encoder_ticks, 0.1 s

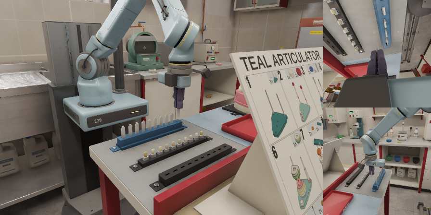R joints -34 37 -38 103 13 59 56, 557 60 96, 0 0 -100, -100 0 0, 2. Torso joints 531. Base. Camera 997 -347 283, -75 58 -32, 61 79 1
1665,2466,1611,3224,2196,2714,2690,2,531,0,0,2048

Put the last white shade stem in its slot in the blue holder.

1632,2451,1609,3272,2211,2679,2712,0,531,0,0,2048
